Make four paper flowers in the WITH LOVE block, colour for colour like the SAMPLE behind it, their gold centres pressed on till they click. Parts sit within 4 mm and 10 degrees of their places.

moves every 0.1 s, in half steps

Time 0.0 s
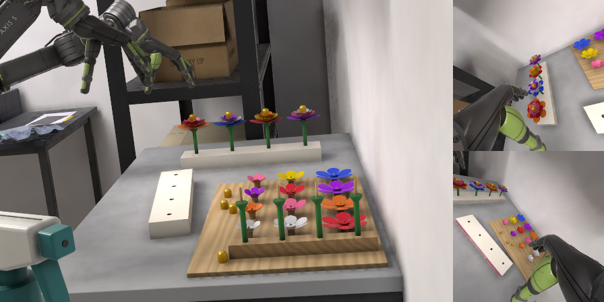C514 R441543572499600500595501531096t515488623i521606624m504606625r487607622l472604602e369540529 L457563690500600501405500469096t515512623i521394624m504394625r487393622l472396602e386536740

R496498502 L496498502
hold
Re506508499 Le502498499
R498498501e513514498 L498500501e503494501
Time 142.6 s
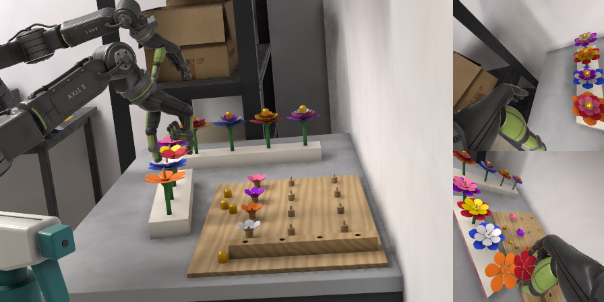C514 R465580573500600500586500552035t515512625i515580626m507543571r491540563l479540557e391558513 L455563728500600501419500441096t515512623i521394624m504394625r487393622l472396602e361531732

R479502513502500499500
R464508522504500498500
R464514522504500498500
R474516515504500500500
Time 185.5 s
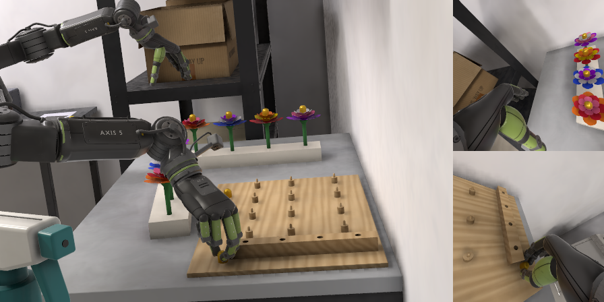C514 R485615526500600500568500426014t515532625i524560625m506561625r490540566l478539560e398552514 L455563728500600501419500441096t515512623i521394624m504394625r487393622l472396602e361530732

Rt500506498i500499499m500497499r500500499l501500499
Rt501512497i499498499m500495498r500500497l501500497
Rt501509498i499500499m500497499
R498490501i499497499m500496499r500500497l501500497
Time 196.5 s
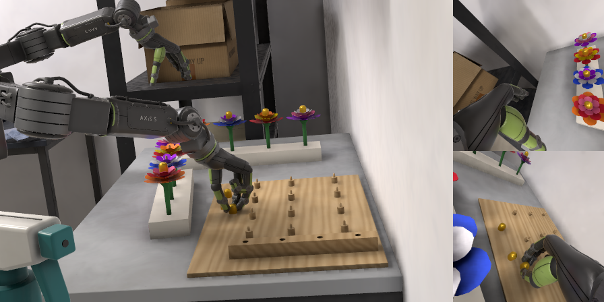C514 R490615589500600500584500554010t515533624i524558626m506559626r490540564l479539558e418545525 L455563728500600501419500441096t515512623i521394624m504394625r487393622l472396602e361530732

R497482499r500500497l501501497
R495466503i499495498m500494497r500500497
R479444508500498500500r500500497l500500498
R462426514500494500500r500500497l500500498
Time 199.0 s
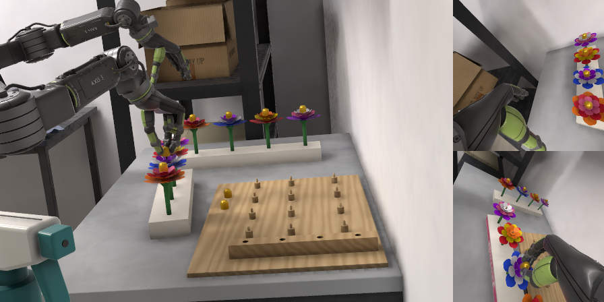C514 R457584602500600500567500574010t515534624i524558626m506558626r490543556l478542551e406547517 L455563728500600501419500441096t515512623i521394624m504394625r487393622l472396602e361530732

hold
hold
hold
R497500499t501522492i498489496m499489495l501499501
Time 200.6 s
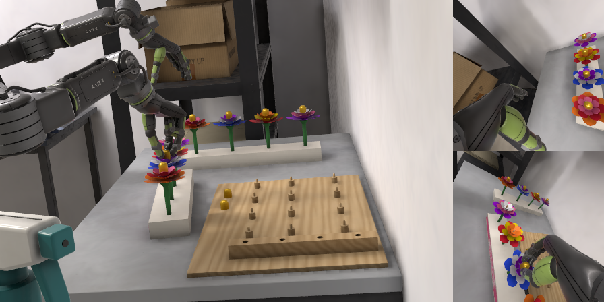C514 R457585602500600500568500574009t515534624i524558625m506558626r490543556l478542551e406548517 L455563728500600501419500441096t515512623i521394624m504394625r487393622l472396602e361530731

R496484500t500510497i499495499m500494498
Rt500509498i499496499m500495498
Rt500508498
Rt500507498m500496498r500500501l500499501
R498498501t500506498i500497499r500499501
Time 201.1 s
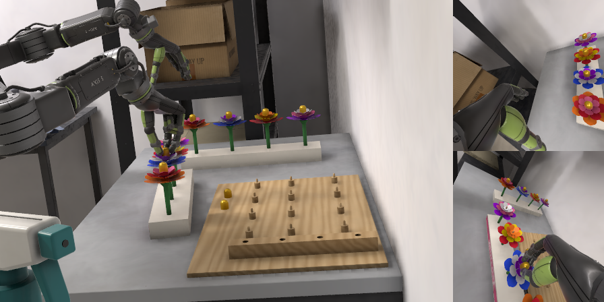C514 R457584602500600500568500574010t515533625i524558626m506558626r490543556l478542551e406548517 L455563728500600501419500441096t515512623i521394624m504394625r487393622l472396602e361530732

R499506503m500497499r500499502l501499502
R501514502t500505499r500499502l501499502
R500510500i499498499r500499502l501499502
Rr500499502
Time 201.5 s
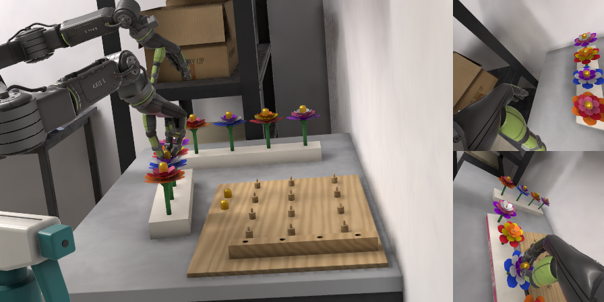C514 R458586603500600500567500574011t515532625i524557625m506558626r490542559l479540554e406548517 L455563728500600501419500441096t515512623i521394624m504394625r487393622l472396602e361530732

Rl500500502
Rr500500502
Rt500504499i500499500m500498499r500500501
R497498499t500501500m500499500r500500499l500500499
R497496499t500499500i500501500m500501500
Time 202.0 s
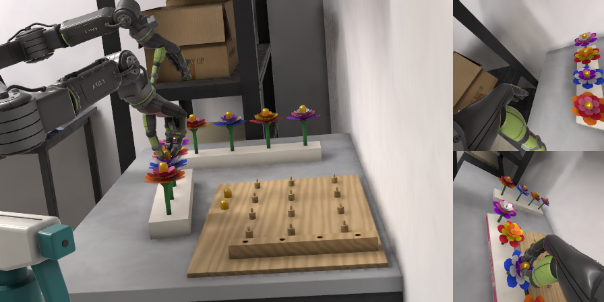C514 R458586602500600500568500574012t515532625i524558626m506559626r490541560l478540555e406548517 L455563728500600501419500441096t515512623i521394624m504394625r487393622l472396602e361530732

R496490500t500497500i500503500m500503500
R496486502t500495500i500505500m500505500
R496478502t500492500i500510500m500510500r500500502l500500502
R500472500t500495500i500508500m500507500r500499504
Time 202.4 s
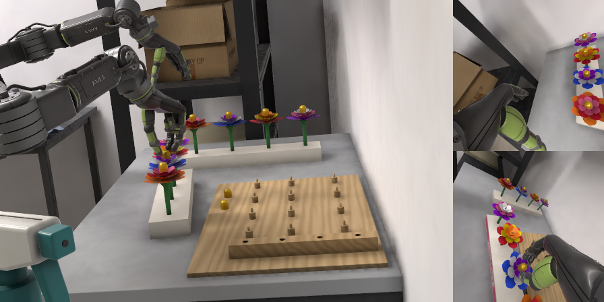C514 R457583602500600500568500574026t515525625i524566626m506567626r490541561l478540555e407548517 L455563728500600501419500441096t515512623i521394624m504394625r487393622l472396602e361530732

R510466497500498500500t500498500r500499505l500500503
R527470496500494500500i500501500r500499503
R555496490500490500500t500501500r500500502
R579528488500486500500l501500501
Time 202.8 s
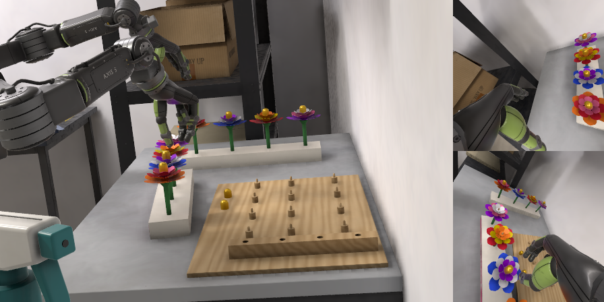C514 R467580601500600500563500577029t515525625i524569626m506569626r490540565l478540558e410546519 L455562728500600501419500441096t515512623i521394624m504394625r487393622l472396602e361530732

R578558486499484498500
R565576488499486498500r500500501
R553586489499488498500l500499501
R545586491499492498500
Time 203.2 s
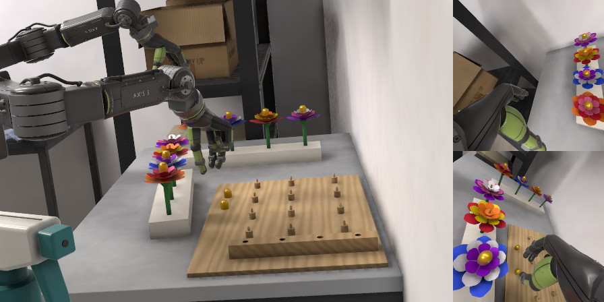C514 R481597598500600500555500583029t515525625i524569626m506569626r490540566l479539559e416544523 L455563728500600501419500441096t515512623i521394624m504394625r487393622l472396602e361530732

R534572492499494498500
R522552496
R511526499
hold
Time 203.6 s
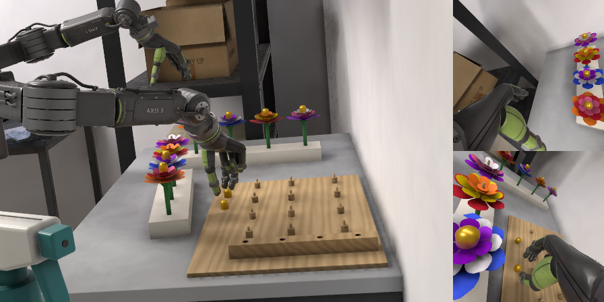C514 R486607598500600500553500584029t515525625i524569626m506569626r490540566l478539559e420544526 L455563728500600501419500441096t515512623i521394624m504394625r487393622l472396602e361530732

hold
hold
hold
hold
R496512500
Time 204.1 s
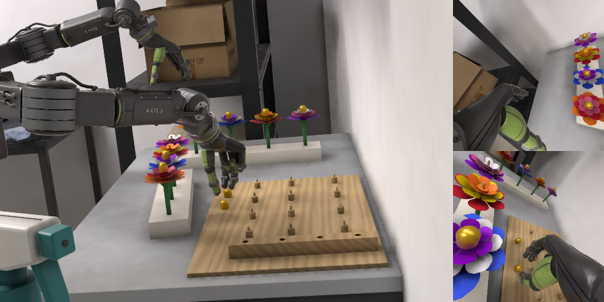C514 R486607598500600500554500584029t515525625i524569626m506569626r490540566l478539559e420544526 L455563728500600501419500441096t515512623i521394624m504394625r487393622l472396602e361530732

R496524500
R496528502
R496526502
R497520499
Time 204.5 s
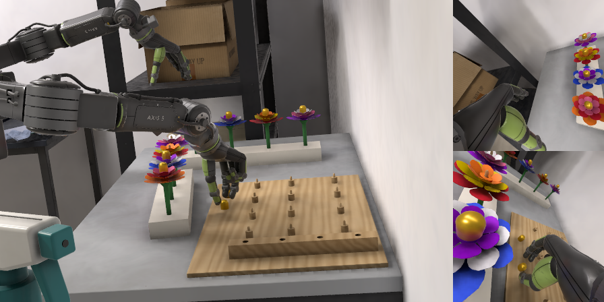C514 R486613598500600500554500584029t515525625i524569626m506569626r490540566l478539559e421544527 L455563728500600501419500441096t515512623i521394624m504394625r487393622l472396602e361530732

R497514499
hold
hold
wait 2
Rt500507500i500494500m500494500
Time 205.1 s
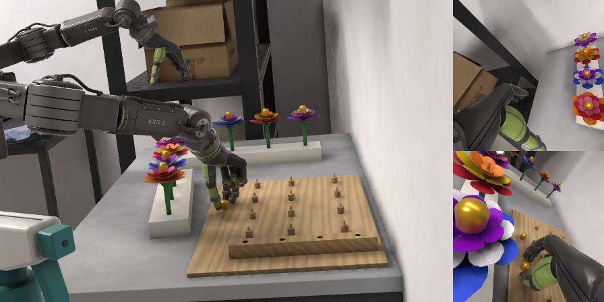C514 R486615598500600500554500584029t515525625i524569626m506569626r490540566l478539559e421544527 L455563728500600501419500441096t515512623i521394624m504394625r487393622l472396602e361530732

hold
Rt500506500i500494500m500493500
Rt500506499i500494499m500493499
Rt500506499i500494499m500493499
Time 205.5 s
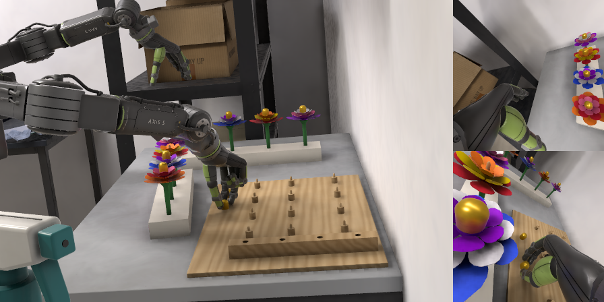C514 R486615598500600500554500584014t515532625i524561625m506561626r490540566l478539559e421544527 L455563728500600501419500441096t515512623i521394624m504394625r487393622l472396602e361530732

Rt500501499i500495500m500498499
Rt500504499i499500500m500498499
Rt501511497i499498499m500496498r500501498l501500499
Rt501515496i499496498m499494497r500500497l501500497
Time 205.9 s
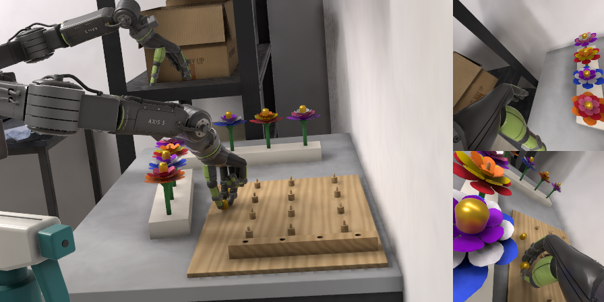C514 R486615598500600500554500584012t515533625i524560625m507559626r490540566l479539559e421544527 L455563728500600501419500441096t515512623i521394624m504394625r487393622l472396602e361530732

Rt501513496i499495498r500500497
Rt501513496i499494498m499492497r500500497l501500497
R498486501r500500497
R496470502i499493498r500500497l500500498
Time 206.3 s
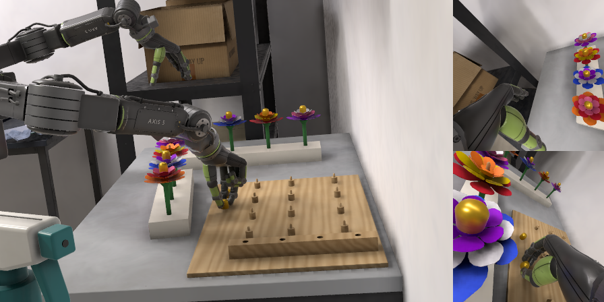C514 R486614598500600500554500584010t515534624i524559625m506559626r490540562l479539555e421544527 L455563728500600501419500441096t515512623i521394624m504394625r487393622l472396602e361530732

R487446511
R479430520t501514496r500500497l500500498
R472418529l500501498
R466414535r500501498
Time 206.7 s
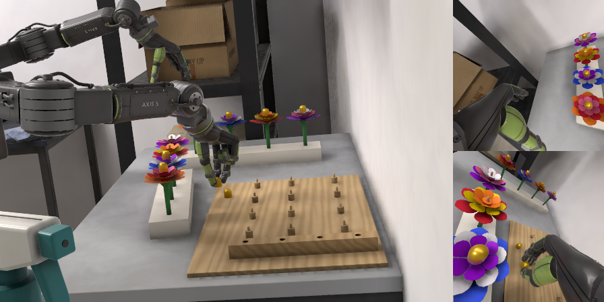C514 R482601601500600500554500584010t515534625i524559625m506559626r491540559l479540553e419544525 L455563728500600501419500441096t515512623i521394624m504394625r487393622l472396602e361530732

R463414538t501514495i498493498r499501498l500501499
R461418542501500502500
R451434554
R442452563r500502499l500501499
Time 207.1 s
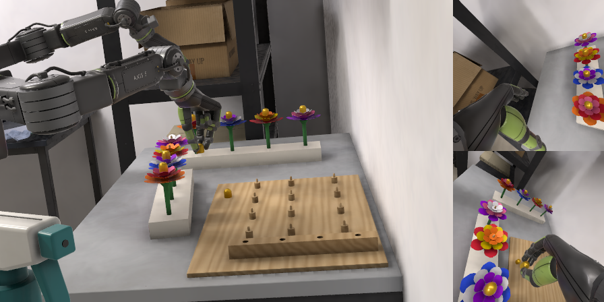C514 R474584611500600500554500584010t515534624i524559626m506559626r490541557l478541552e420542527 L455563728500600501419500441096t515512623i521394624m504394625r487393622l472396602e361530732

R436468568
R437476567
R449486555e522484522 Le501500497
R463494538
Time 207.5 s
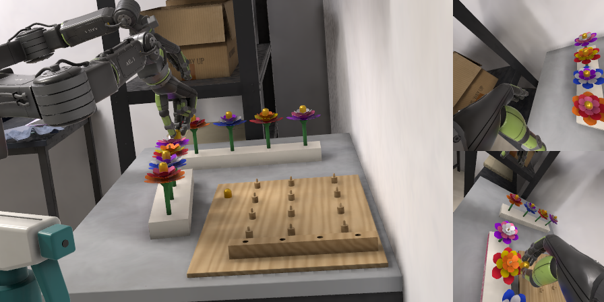C514 R461579624500600499554501584010t515534624i524559626m506559626r490542556l478541551e426540531 L455563728500600501419500441096t515512623i521394624m504394625r487393622l472396602e361530732

R480496519502498499500
R491500504
hold
hold
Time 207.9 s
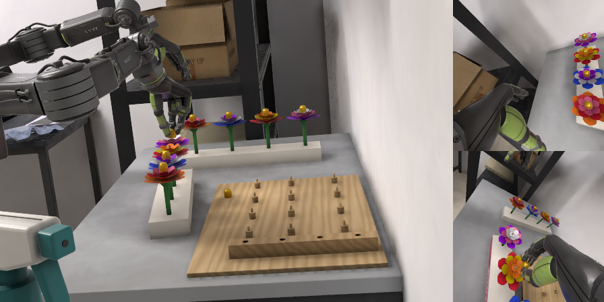C514 R459579626500600500553500585010t515534624i524559626m506559626r490542556l478541551e426539532 L455563728500600501419500441096t515512623i521394624m504394625r487393622l472396602e361530732

R488506504
R480514505t500514496
R483516502
R493514499
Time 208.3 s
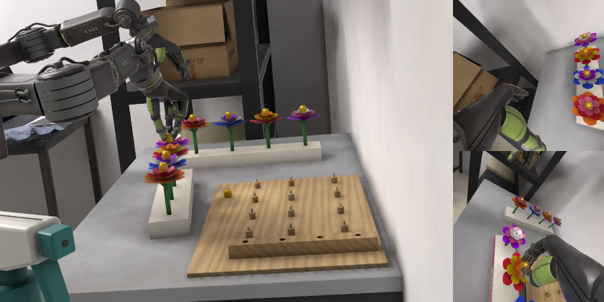C514 R457582627500600500553500585010t515534624i524559626m506559626r490542556l478541551e426540532 L455563728500600501419500441096t515512623i521394624m504394625r487393622l472396602e361530732

R497514499
R498514501
hold
hold
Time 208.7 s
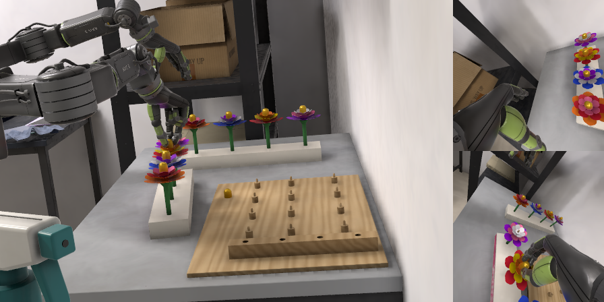C514 R457585627500600500553500585010t515534625i524559626m506559626r490542556l478541551e426540532 L455563728500600501419500441096t515512623i521394624m504394625r487393622l472396602e361530732

hold
hold
R498498501t500517494i498491497m500491496
R498502501t502527488i497486494m500486493
R496508500t503531486i497484493m500485492
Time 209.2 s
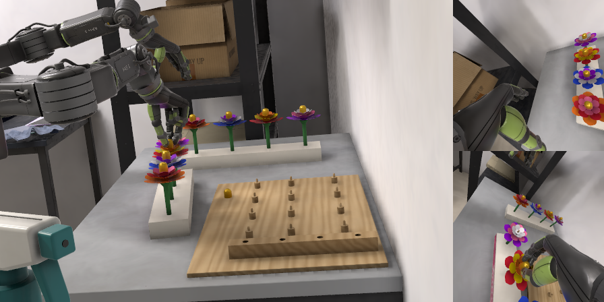C514 R457585627500600500553500585009t514535624i523559625m506559626r490542556l478541551e426540532 L455563728500600501419500441096t515512623i521394624m504394625r487393622l472396602e361530732

R496512500m499484492
R497516499
R497522499
R496522497
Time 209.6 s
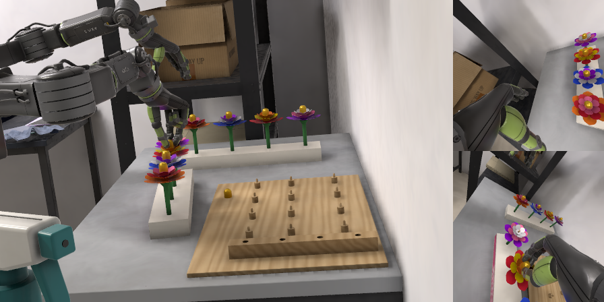C514 R457586627501600501553498585008t513536624i523558625m505558625r490542556l478541551e426541532 L454562728500600501419500441096t515512623i521394624m504394625r487393622l472396602e361530732

Rt505530485i498485494
hold
hold
R498508496t504523491i497490496m501488495r500501499
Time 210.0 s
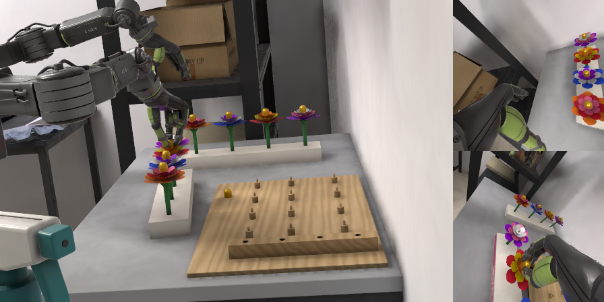C514 R457587627501600501553498585007t514537623i525558625m504558625r490543556l478541551e426541532 L455563728500600501419500441096t515512623i521394624m504394625r487393622l472396602e361530731

R496498497t503517494i497493497m501491496
R497490499t502513496i498494498m501492497
R496482500t501511497i498495498m501494497
R496482500t500509498i499495499m501495498
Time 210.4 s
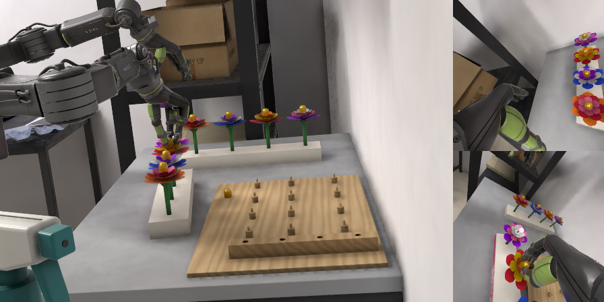C514 R457584627500600500553500585009t515535624i524560625m506559625r490543556l478541551e426540532 L455563728500600501419500441096t515512623i521394624m504394625r487393622l472396602e361530732

Rt499508498i499496499m500496498
Rt499507498i499496499m500496499r500500501
Rt499506498i499497499l500500501
R497500499t499505499m500497499r500499502
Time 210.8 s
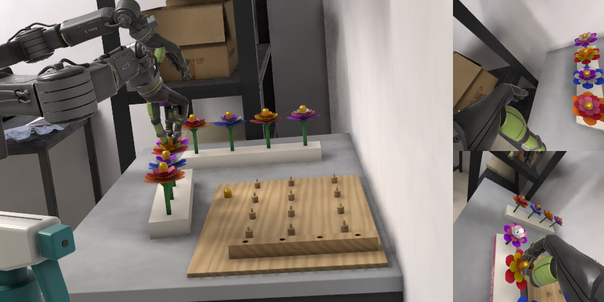C514 R457584627500600500553500585010t515534624i525560626m506559626r490543557l478541551e426540532 L455562728500600501419500441096t515512623i521394624m504394625r487393622l472396602e361530732

R496508497500494500500i499498499r500499502l501499502
R496514497500488500500t500504499r500499502l501499502
R496510497r500499502l501499502
Rr500499502l500500502
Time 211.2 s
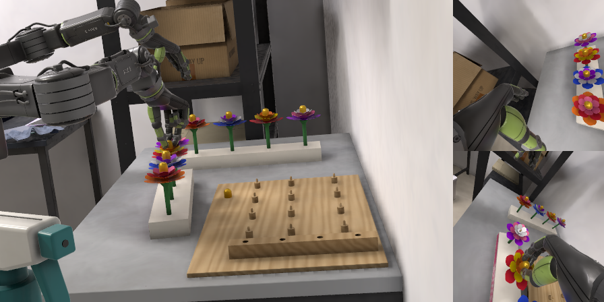C514 R457586626500600501548499588011t515534625i524560625m506559626r490542559l479540554e425541531 L455562728500600501419500441096t515512623i521394624m504394625r487393622l472396602e361530732

Rm500498499l500500502
Ri500499500r500500502
Rt500503499r500500501
R497498499t500501500i500499500m500499500r500500499
R497496499t500499500i500501500m500501500r500500499l500500499
R498490501t500497500i500503500m500503500
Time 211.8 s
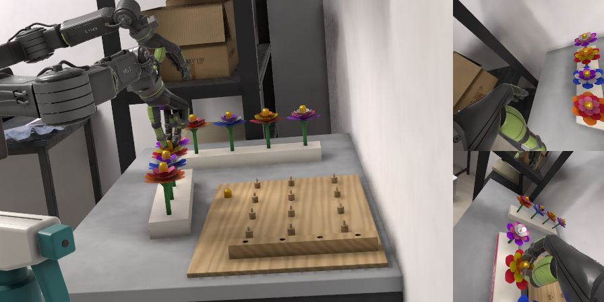C514 R457586626500600500548500588012t515533625i525561626m506560626r490541560l478540555e425541531 L455563728500600501419500441096t515512623i521394624m504394625r487393622l472396602e361530732

R496486502t500495500i500505500m500505500
R496478502t500492500i499508500m500509500r500500502l500500502
R498472501t500494500i499505500m500507500r500500503
R512466496500502500500t500497500m500504500
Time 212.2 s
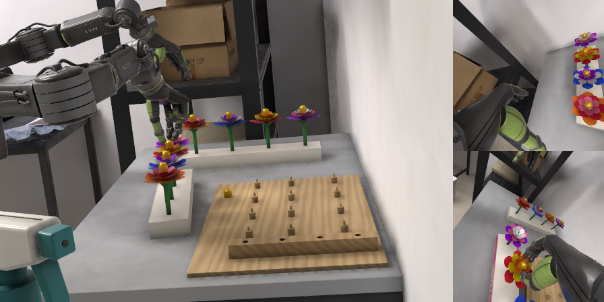C514 R457582626500600500548500587027t515526625i524568626m506568625r490541562l478540556e426540531 L455563728500600501419500441096t515512623i521394624m504394625r487393622l472396602e361530732

R529470490500504500500r500500502l500500502
R556498483500512500500r500500502
R578534477500518500500
R578562477499520498500r500499502l501499502
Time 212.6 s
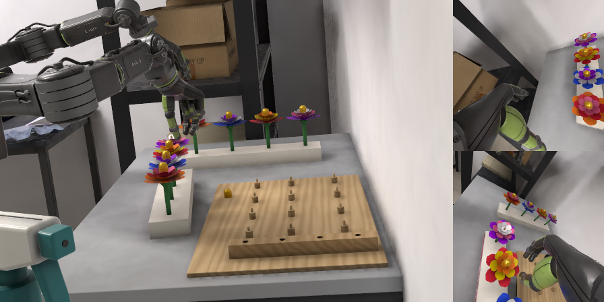C514 R468582623499600500555500583029t515525625i524568626m506569626r490541564l478540558e426540532 L455562728500600501419500441096t515512623i521394624m504394625r487393622l472396602e361530732

R570578479499518498500
R563584482499516498500e513504516
R556582483499514498500e516504519
R545566487499510498500e513502516
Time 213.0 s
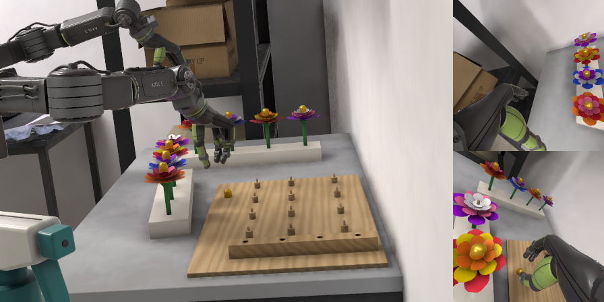C514 R483600619500600500565500576029t515525625i524568626m506569626r491540566l479539560e429541535 L455562728500600501419500441096t515512623i521394624m504394625r487393622l472396602e361530732

R530548489501506497500
R515522495
R504508498
R498498501500500500500
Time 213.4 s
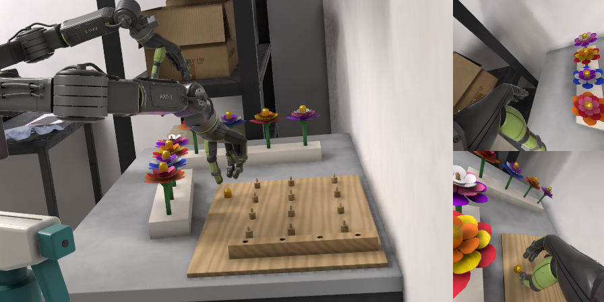C514 R488607618500600500567500574029t515525625i524568626m506569626r491540566l479539560e431542537 L455563728500600501419500441096t515512623i521394624m504394625r487393622l472396602e361530732

hold
hold
R496512502
R496526500
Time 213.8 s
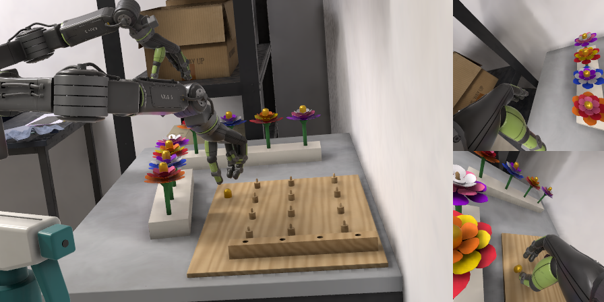C514 R488608618500600500567500574029t515525625i524568626m506569626r491540566l479539560e431542537 L455562728500600501419500441096t515512623i521394624m504394625r487393622l472396602e361530732

R497530499
R498524501
R496518500
R496514500
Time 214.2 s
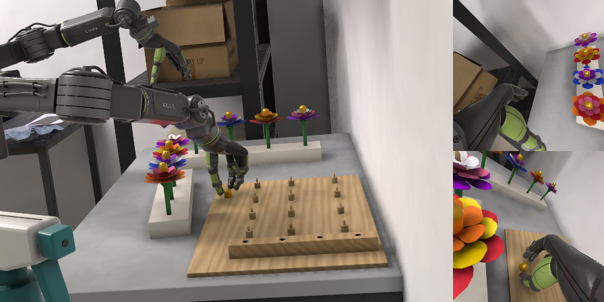C514 R488614618500600500567500574029t515525625i524568626m506569626r491540566l479539560e432543538 L455563728500600501419500441096t515512623i521394624m504394625r487393622l472396602e361530732

hold
R498500501
hold
hold
Rt500506500i500494500m500495500
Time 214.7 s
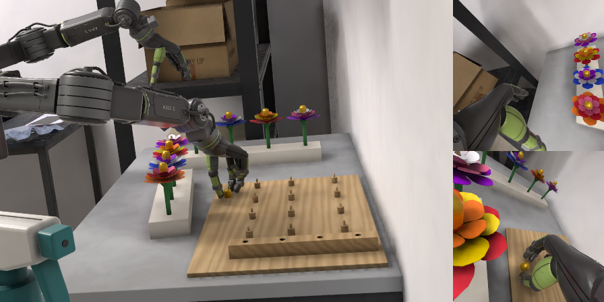C514 R488615618500600500567500574028t515525625i524568626m506569626r491540566l479539560e432543538 L455563728500600501419500441096t515512623i521394624m504394625r487393622l472396602e361530732

R497496499
Rt500506500i500494500m500494500
R497496499t500505500i500494500m500494500
Rt500505500i500494500m500495500
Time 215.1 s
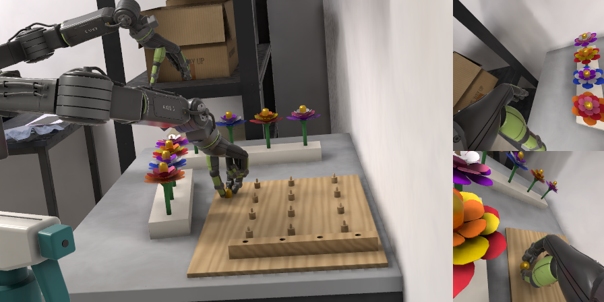C514 R488615617500600500567500574013t515532625i524560626m506561626r491540566l479539560e432543538 L455563728500600501419500441096t515512623i521394624m504394625r487393622l472396602e361530732

Rt500505500i500493500m500494500
Rt500503499i500497499m500499499
Rt501509497i499496498m500497498r500500499l500500499
Rt502514495i498494497m500495497r500500497l500500497
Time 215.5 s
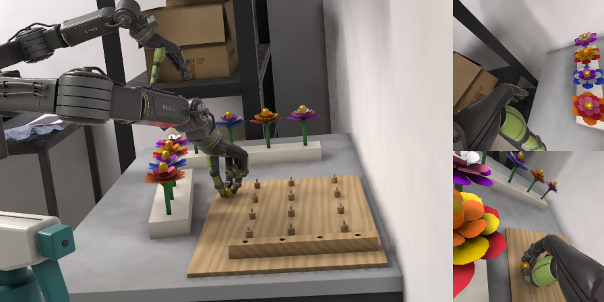C514 R488615617500600500567500574011t515533625i524558626m506560625r491540565l479539559e432543538 L455563728500600501419500441096t515512623i521394624m504394625r487393622l472396602e361530732

Rt502516494i498492497m500493497l501500497
R497496499t502515495r500500497
R497484499r500500497l501501498
R495468503l500500498
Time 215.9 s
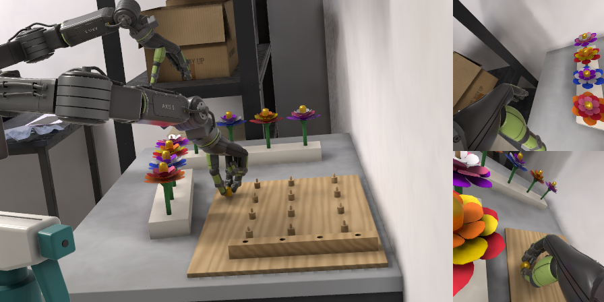C514 R488613617500600500567500574010t515535624i524559626m506560625r491540561l479540556e432543538 L455563728500600501419500441096t515512623i521394624m504394625r487393622l472396602e361530732

R486446516r499500497l500500498
R474426529r499500497l500500498
R465416538
R462414544t501514496r500501498l500501498
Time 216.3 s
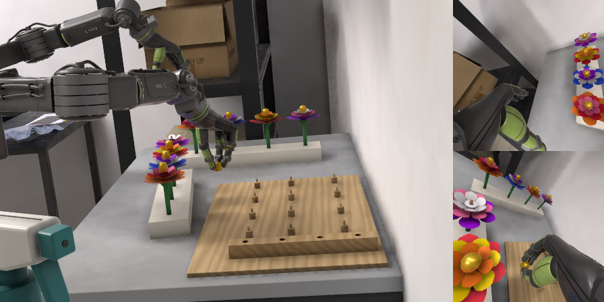C514 R482598623500600500567500574010t515534624i524559626m506560625r490540558l479540553e431541537 L455563728500600501419500441096t515512623i521394624m504394625r487393622l472396602e361530732

R459414547e511474517
R455418549
R447434560r500501499l500501499
R436456570
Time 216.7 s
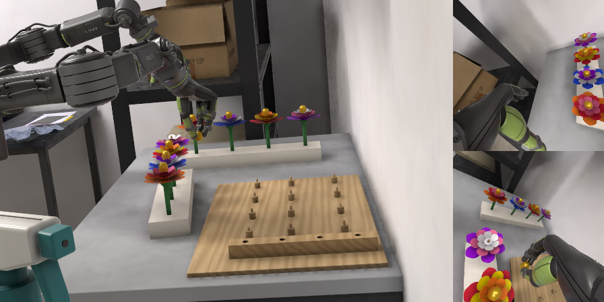C514 R472583635500600500567500574010t515534624i524558626m506559625r490541557l478541552e434536542 L455562728500600501419500441096t515512623i521394624m504394625r487393622l472396602e361531732

R433472576
R436478574r500501499
R447488560
R461496542
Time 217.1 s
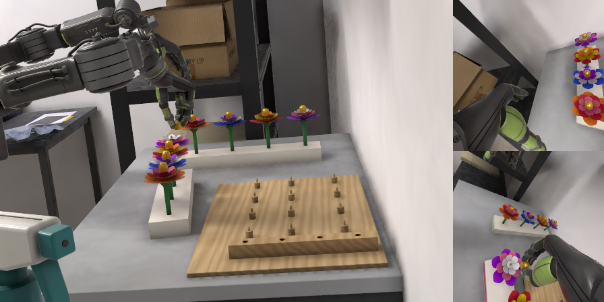C514 R460579649500600500567500574010t515534624i524558626m506559625r490542556l478542551e440532553 L455563729500600500419500441096t515512623i521394624m504394625r487393622l472396602e361530732

R479498520
R491498504
hold
hold
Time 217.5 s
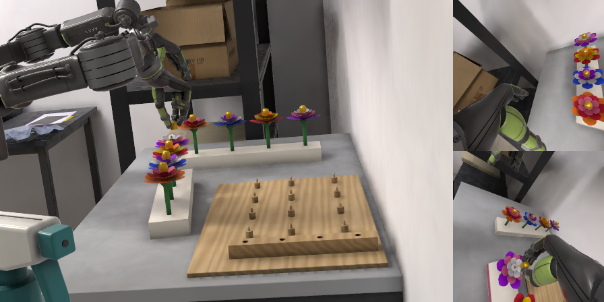C514 R458580651500600500567500574010t515534624i524558626m506559625r490542556l478542551e441531555 L455563728500600501419500441096t515512623i521394624m504394625r487393622l472396602e361530732

R489506505
R480514510
R484516508
R492514502
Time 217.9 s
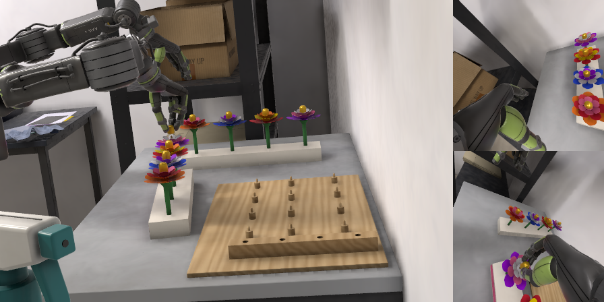C514 R456583652500600500567500574010t515534624i524558626m506559625r490542556l478542551e442532556 L455563728500600501419500441096t515512623i521394624m504394625r487393622l472396602e361530732

R497514499
R497514499
hold
R498500501
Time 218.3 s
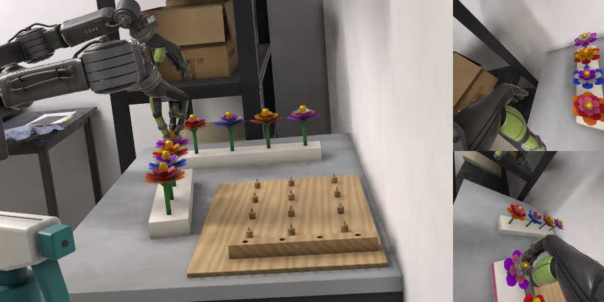C514 R456585652500600500567500574010t515534624i524558626m506559625r490542556l478542551e442533556 L455563728500600501419500441096t515512623i521394624m504394625r487393622l472396602e361530732

hold
hold
Rt502517494i498490496m500491496r499501500
R497502499t503527488i497485494m499487493
R497508499t504531486i497483493m499485492
